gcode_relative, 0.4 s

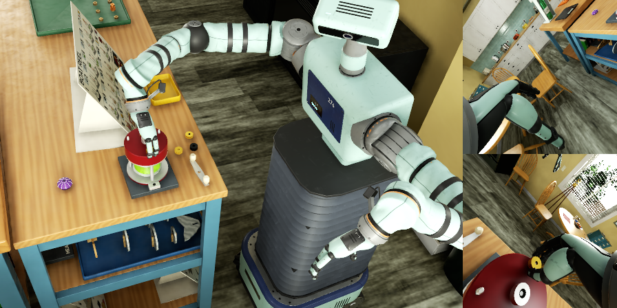R 591 -84 155, -1 0 -100, 6 100 0, 18, tips 13 24 104, 21 56 106, 4 54 106. L 357 449 248, 0 0 -100, -100 0 0, 81, tips 13 10 103, 18 -89 104, 3 -90 105. Base. Camera 854 865 1188, -33 -60 -73, -91 40 8

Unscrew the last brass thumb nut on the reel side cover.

T1 G91 G1 X-1.1 Y-0.1 Z0.3 A-0.1 B-0.3 C-31.6 S24.4
T1 M100 (thumb) -0.3 -4.7 0.3
T1 M100 (index) 0.4 4.0 0.1
T1 M100 (middle) -0.2 4.6 0.2
T2 G91 G1 X-0.5 Y-0.5 Z0.4
